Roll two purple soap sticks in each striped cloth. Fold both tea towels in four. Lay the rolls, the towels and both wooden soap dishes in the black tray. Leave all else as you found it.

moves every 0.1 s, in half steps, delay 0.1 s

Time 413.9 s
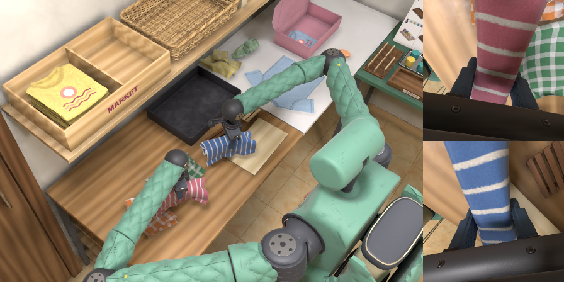C552 R531881541500600500466500594043e640818605 L479881479500600501466499594043e432824362

B505493500
B505492500
B505491500
B506490500
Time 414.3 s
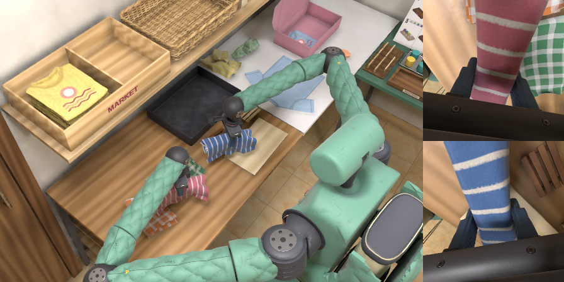C552 R532881545499600500466500594043e640818608 L479881482500600501466499594043e433824365

B506490500
B506491500
B505492499
B505492500
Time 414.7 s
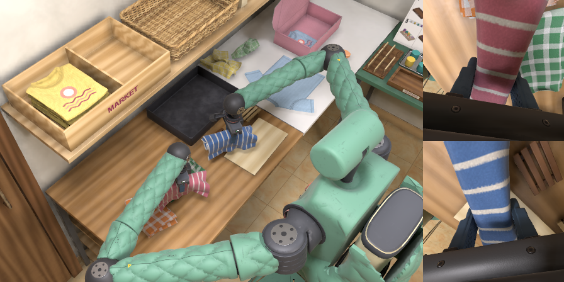C552 R533881549499600500466500594043e641818613 L480881487500600500466499594043e434824369

B504493500
B504494500
B503495500
hold
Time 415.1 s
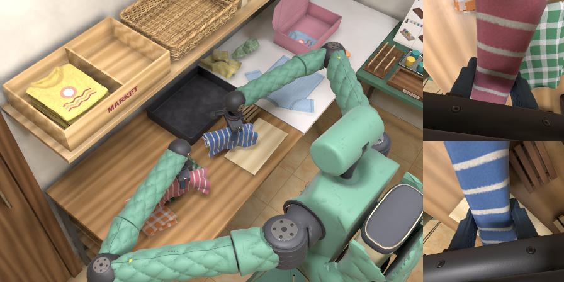C552 R533881552499600500466500594043e642818616 L481881490500600501466499594043e434824373

B501498500
hold
B501498500
B502497500
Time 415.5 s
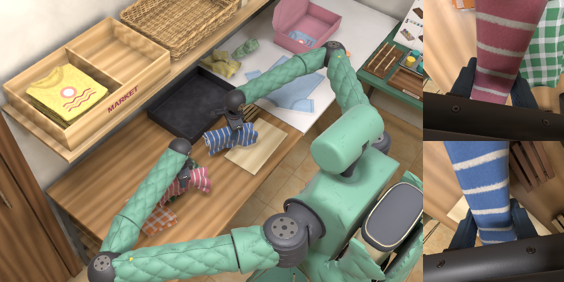C552 R534881554499600500466500594043e642818617 L481881491500600501466499594043e435824374

L503496500 B503496500
B504494500
B505493500
B505492500
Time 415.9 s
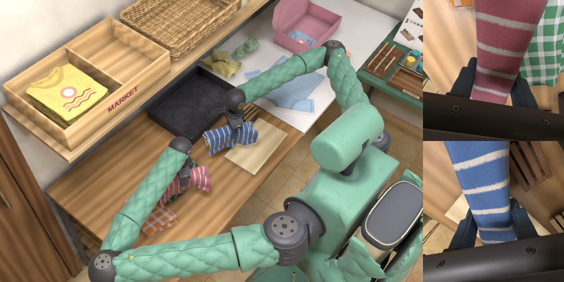C552 R534881555500600500466500594043e643818619 L482881493500600501466499594043e435825376

B505491500
B506491500
B506491500
B505491500
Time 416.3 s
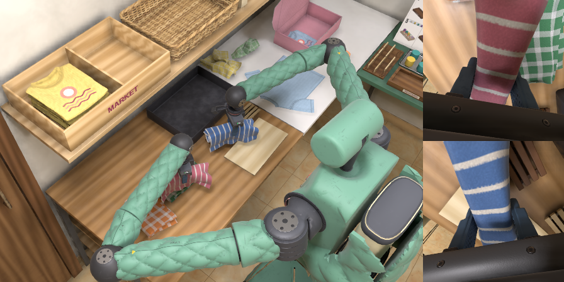C552 R535881559499600500466500594043e643818623 L482881497500600501466499594043e436824380

B505492500
B504493500
B503495500
B502496500
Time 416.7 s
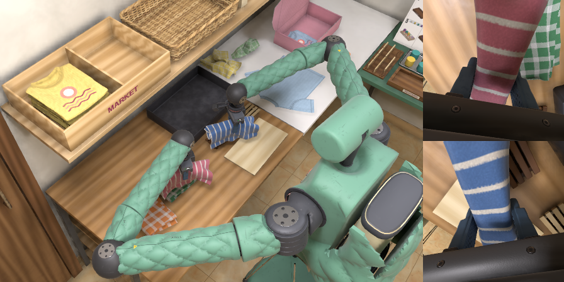C552 R535881563499600500466500594043e644818627 L483881501500600501466499594043e436824384

hold
hold
hold
hold
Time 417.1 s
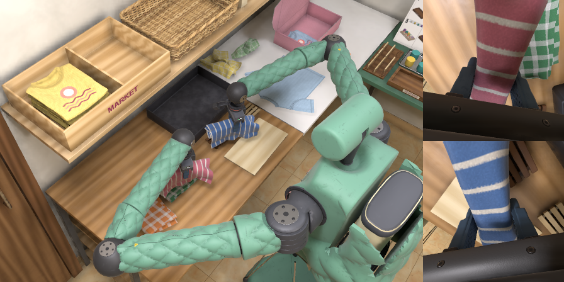C552 R536881565499600500466500594043e644818628 L484881502500600501466499594043e437824385

hold
hold
hold
R510494518500510500500 L499494535500510500500
R516494538500520500500 L495490574500520500500
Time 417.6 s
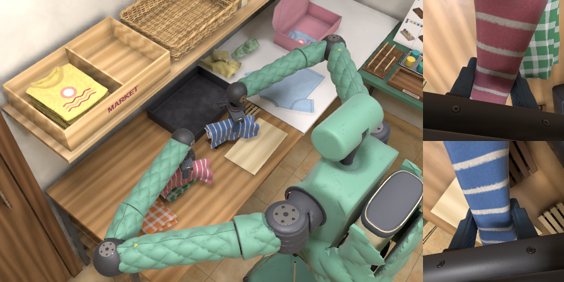C552 R536881564499600500466500594043e644818628 L483881502500600501466499594043e437824385

R521494551500524500500 L496488596500526500500
R522496549500524500500 L496490593500526500500
R520494545500524500500 L496490588500526500500
R519492541500524500500 L495490585501526501500e503496592
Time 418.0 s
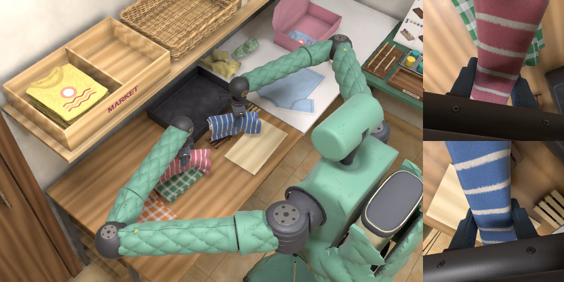C552 R539881573500600500481500598043e652818628 L482880519501600500482500598043e435825401

R517492539500524500500 L497490586501528501500
R516492538500524500500 L495492585501526501500
R516494538500524500500 L497494583500526500500
R513492538500526500500 L495494585501526501500
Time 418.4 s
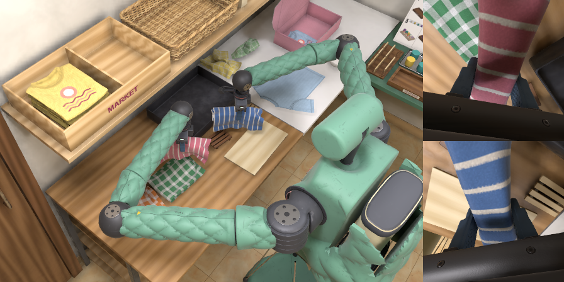C552 R542880582500600500498500600043e660817628 L481879537500600500500500600043e436825419

R513494535500524500500 L498494582501526501500
R513494532503524500500e514496500 L498494582501526501500e518496585
R513494530503524500500e511492500 L498492579500526500500
R513494530500524500500 L498492579500526500500
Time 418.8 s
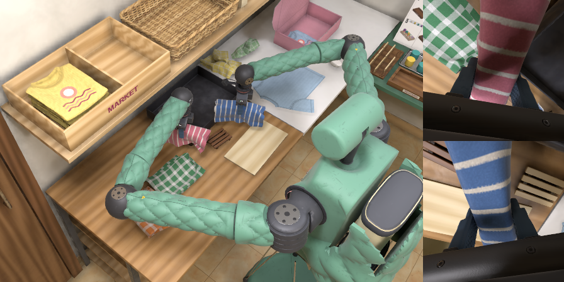C552 R545880590500600500515500599043e665817628 L480879554500600500519500598043e439824435

R512494528500522500500 L501494576501524501500
R510496527500520500500 L501496576503522500500
R510494527500518500500 L503496583503518500500
R510496527500516500500 L504496588500516500500e538498590
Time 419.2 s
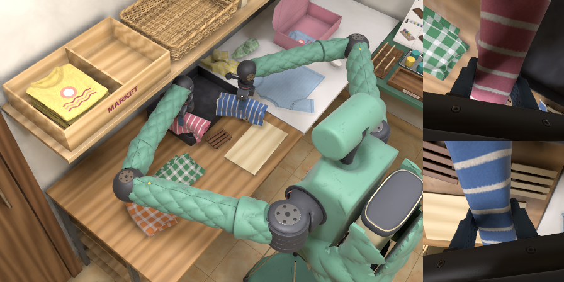C552 R547880596500600500530500595043e670816627 L480879571500600500535500594043e443823450

R509496525500514500500 L505496589501514501500e542496594
R510494524500514500500 L505496592501514501500e547496593
R510494524501514501500 L507500590501514501500
R509494523503514500500 L508498586501512501500
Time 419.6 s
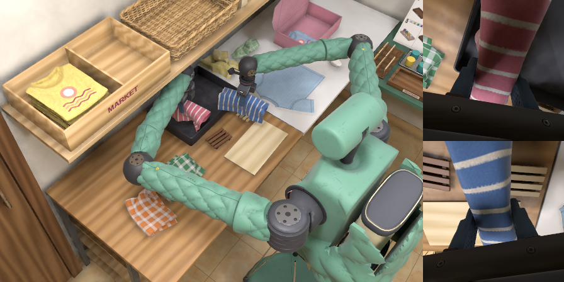C552 R549880602500600499540501591043e673816627 L481879590500600500545500589043e450822467

R509496520501514499500 L508500578501512501500
R506494517500514500500 L505500566501514501500
R506494517500514500500 L504502554501514499500
R506494514500514500500 L503502540501512499500
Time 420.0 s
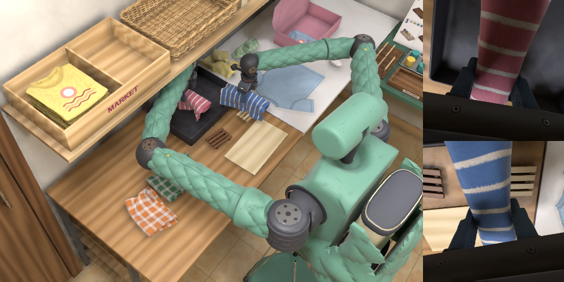C552 R551880607500600500549500587043e676816626 L482880607500600499554501584043e460822482

R503496511500512500500 L502506521501510501500
R502496507500510500500 L502510510501508501500
R500494506500508500500 L500524500e519518521
R501494504501506501500 L499538496500502500500e517522517
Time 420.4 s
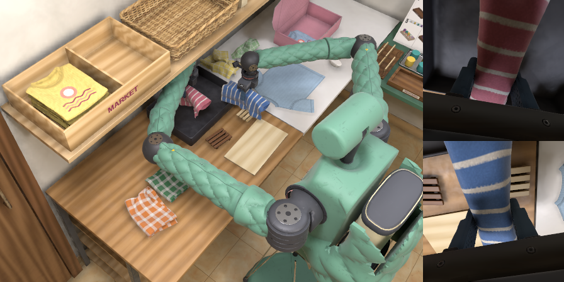C552 R552880610500600500557500582043e677816626 L483882613500600500560500580043e464823487

R500494503501506501500 L497548494e517530514
R499496501 L497548494e517534511
R499494501500502500500 L500534494e516526510
hold
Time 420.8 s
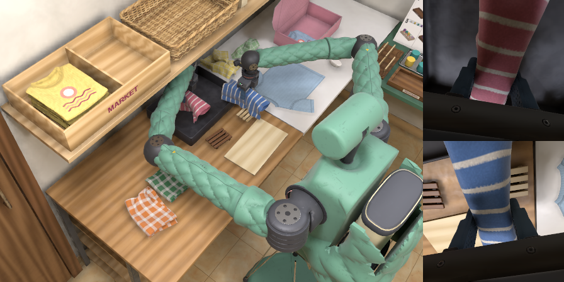C552 R552880612500600500560500580043e677816626 L482892613500600500560500580043e464827487

hold
hold
hold
R499496496 L499494496
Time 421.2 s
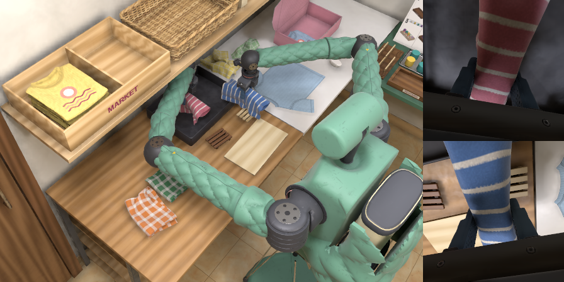C552 R552880612500600500560500580043e677815626 L482894613500600500560500580043e464828487

R497496494 L497494494
R497494494
hold
hold
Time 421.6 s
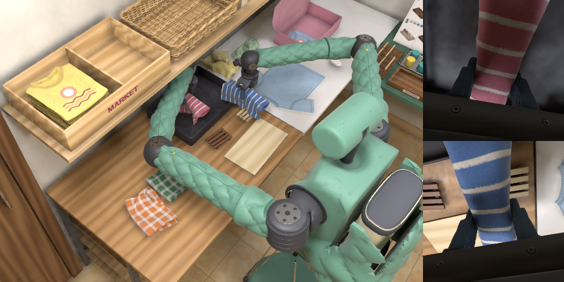C552 R551880612500600500560500580043e677816626 L482894612500600500560500580043e464828486

hold
hold
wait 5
L501498496
L501508490
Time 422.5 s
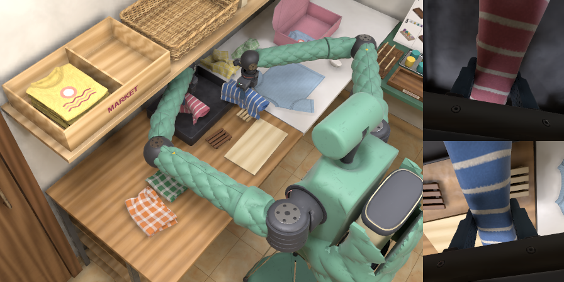C552 R551880612500600500560500580043e677816626 L482893612500600500560500580043e464828486

L503518483
L500524480
L496524482
L491522480
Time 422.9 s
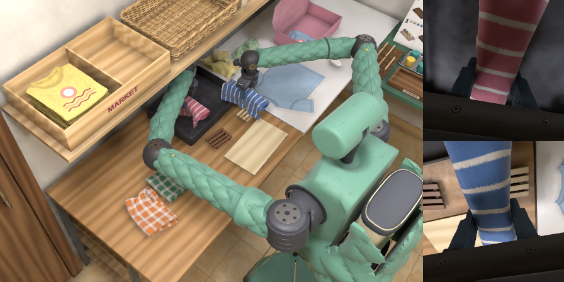C552 R551880611500600500560500580043e677816626 L482897610500600500560500580043e463830484

L487520476
L483520475
L481518473
L481516473e498514493
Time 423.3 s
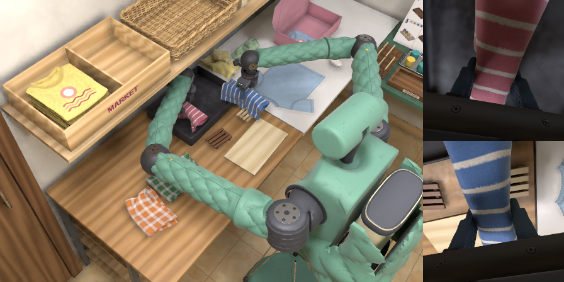C552 R551880612500600500560500580043e677816626 L479903606500600500560500580043e461833481

L483516472e497510492
L481514471
L481514471
L480512472
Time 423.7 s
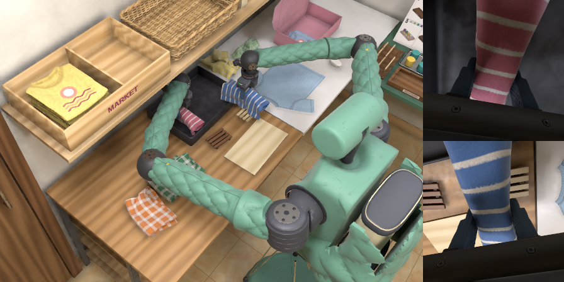C552 R551880611500600500560500580043e677816626 L476907601500600500560500580043e458834476

L481510473
L486506478
L487506479
L488504480
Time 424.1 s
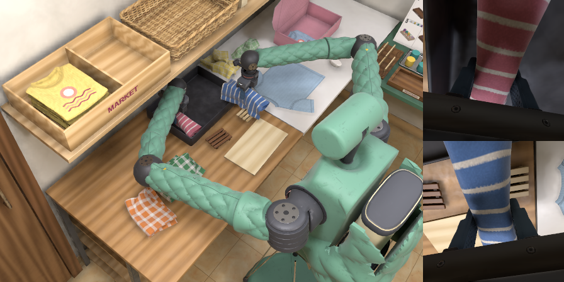C552 R551880611500600500560500580043e677816626 L472910596500600500560500580043e456836471

L488504483
L494500489
R500496497
hold
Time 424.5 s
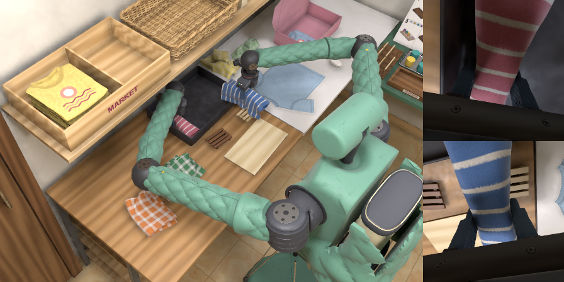C552 R551880611500600500560500580043e677816626 L470911593500600500560500580043e454837468

hold
hold
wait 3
L500498497
L500500497
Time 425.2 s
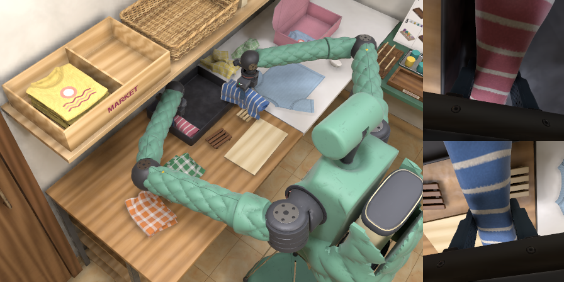C552 R551880611500600500560500580043e677816626 L470912593500600500560500580043e454837468

L500502497
L500504497
L500506497
L500504497
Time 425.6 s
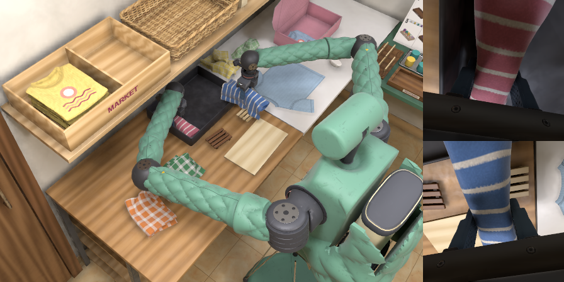C552 R551880611500600500560500580043e677816626 L470913593500600500560500580043e454838468

L500504497
L500504497
L500496497
hold
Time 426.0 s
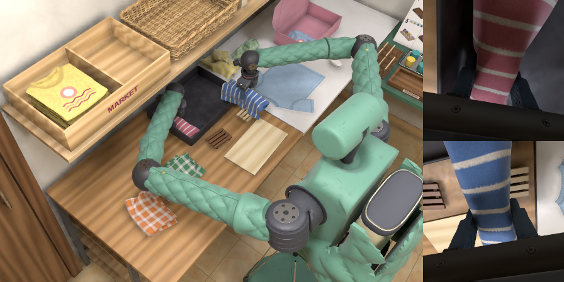C552 R551880611500600500560500580043e677816626 L470914593500600500560500580043e455838468

L500496497
hold
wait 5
L501498499501500499510
L503498500
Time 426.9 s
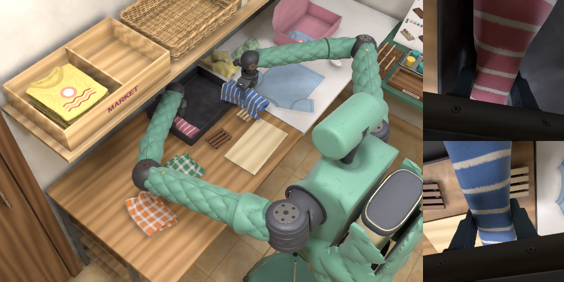C552 R551880612500600500560500580043e677816626 L469913593500600500560500580043e455838468

hold
hold
hold
hold
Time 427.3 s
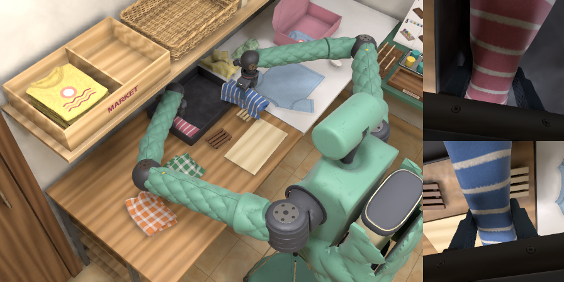C552 R551880611500600500560500580043e677816626 L470914594501600500560499580053e455839468

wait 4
L501484499
L501474499
L500462497
L501456496
L500446494
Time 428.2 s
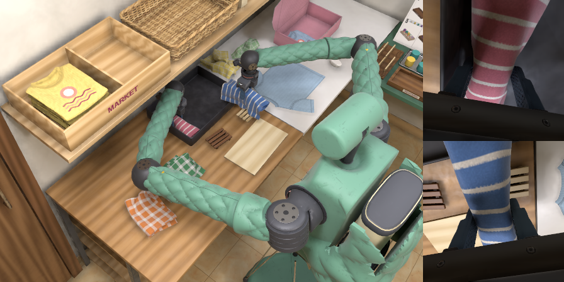C552 R551880612500600500560500580043e677816626 L470910594501600500560500580053e454837468

L498440493
L498432490e497470509
L500428489
L500448492
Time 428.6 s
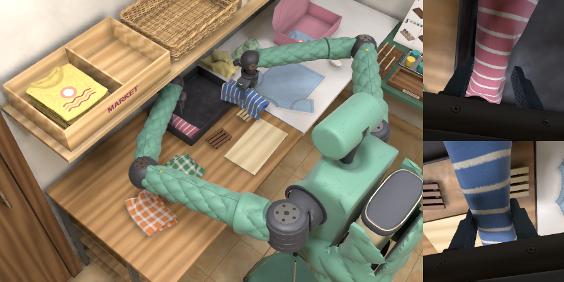C552 R551880611500600500560500580043e677816626 L470898593500600500560499580053e452832467

hold
hold
L500498497
R499496499 L498496490
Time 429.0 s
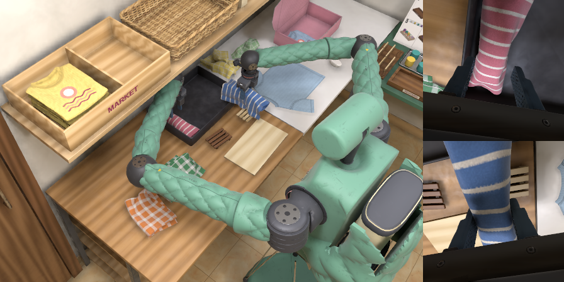C552 R551880611500600500560500580043e677816626 L470892592501600500560499580053e451828466

R487494507 L491494458500502500500
R476492516 L483490422501504501500
R466490520 L476490401500506500500e467500425
R465490519 L476490398500506500496e468494424
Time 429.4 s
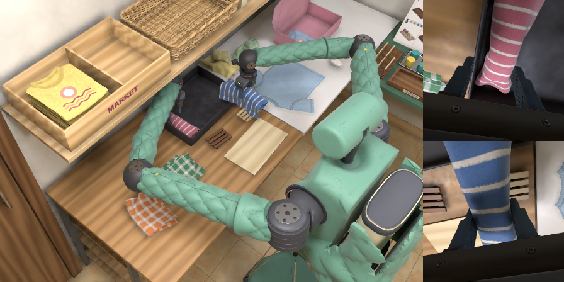C552 R549880614500600500560500580043e674816626 L468892585500600501561500579053e448829458

R463492520 L476492401
R465494519 L477494403500504500500
R462494516 L477494403499506499500
R462494516 L476494401497506500500
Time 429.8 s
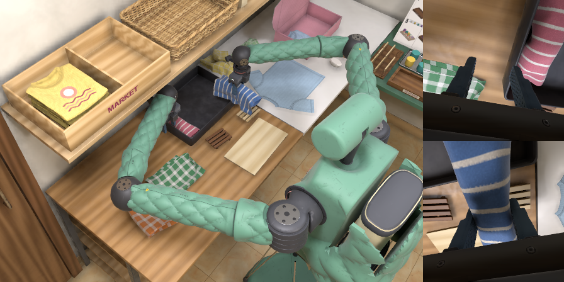C552 R542879618500600500560500580043e668816627 L463890565500600501564499577049e441827440

R461494515 L477494403500506500500e485500424
R461494515 L477496403500506500496e486496420
R458494512 L476496401e489496417
R459494510 L478496406499504499500e493500421
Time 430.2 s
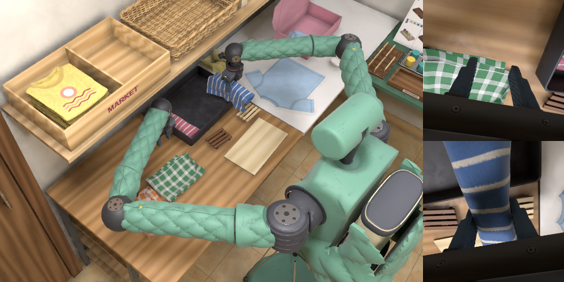C552 R533879622500600500560500580043e660817628 L458890545499600501567500574045e436826420

R458496512 L476496404499506499500e496500418
R458496512 L476498404500506500500e499498418
R456496510 L475498403500504500500e502496418
R458494509 L478498406500504500496e505496421
